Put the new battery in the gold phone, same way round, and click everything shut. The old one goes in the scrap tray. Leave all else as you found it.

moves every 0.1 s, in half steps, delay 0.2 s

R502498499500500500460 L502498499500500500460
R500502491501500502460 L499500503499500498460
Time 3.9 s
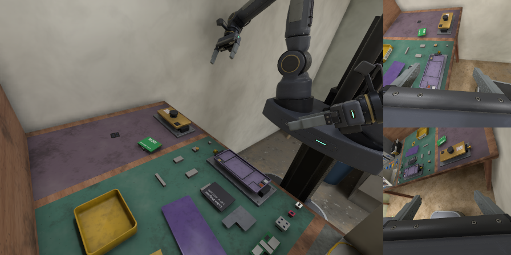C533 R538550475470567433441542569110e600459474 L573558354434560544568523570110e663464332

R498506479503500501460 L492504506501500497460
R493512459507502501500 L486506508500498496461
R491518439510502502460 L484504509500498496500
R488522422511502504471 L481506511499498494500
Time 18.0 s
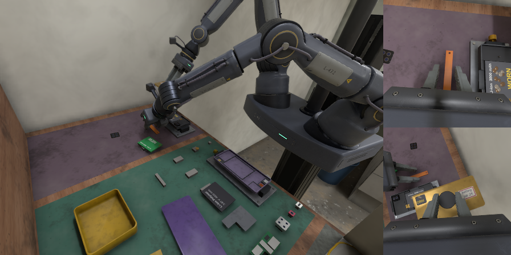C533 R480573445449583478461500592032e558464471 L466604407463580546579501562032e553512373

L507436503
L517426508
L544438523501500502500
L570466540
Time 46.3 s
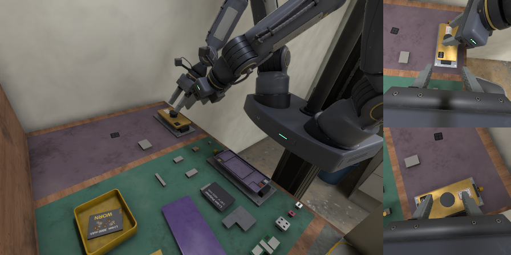C533 R488584416448583478461500592060e552467448 L508569392463581546578500562060e587469362

R516452506
R508474504
R504490502
hold
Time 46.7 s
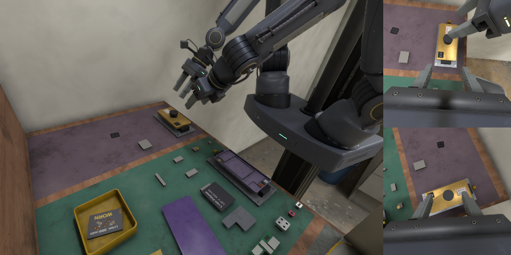C533 R492570417448583478461500592060e569460445 L508569392463581546578500562060e587469362

hold
hold
hold
hold
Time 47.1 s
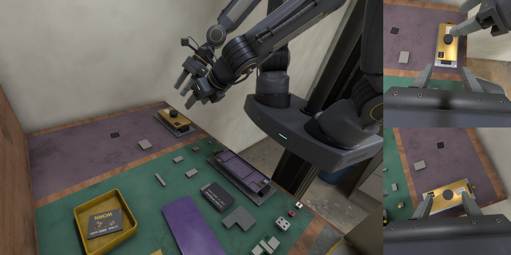C533 R492569418448583479461500592060e570460445 L508569392463581546578500562060e587469362

hold
hold
hold
hold
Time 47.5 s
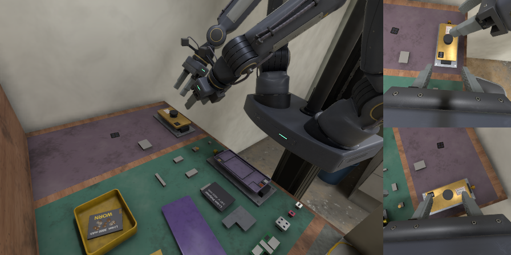C533 R492569418448583479461499592060e570460445 L508569392463581546578500562060e587469362

hold
hold
hold
hold
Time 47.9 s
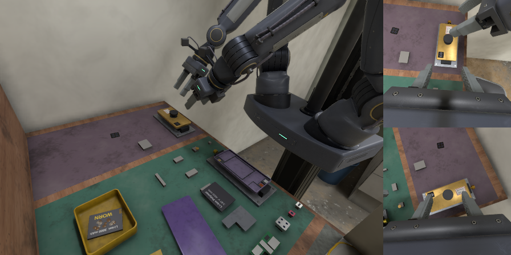C533 R492569418448583479461499592060e570460445 L508569392463581546578500562060e587469362

done
